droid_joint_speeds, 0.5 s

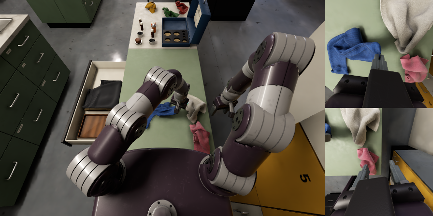R joints 20 28 24 109 0 18 -30, 384 -305 329, 0 0 -100, 17 -98 0, 61. L joints -36 71 1 74 0 32 8, 460 -101 222, 1 -1 -100, -46 -89 1, 4. Torso joints 838. Base. Head 0 60. Camera 10 -2 1024, 50 0 -87, 0 -100 0

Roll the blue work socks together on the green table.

[0.00, 0.00, 0.00, 0.00, 0.00, 0.00, 0.00, 0.35, -0.06, 0.61, -0.18, -0.76, -0.01, 0.33, 0.49, 1.00, 0.000, 0.000, 0.000, 0.000, 0.00, 0.00]
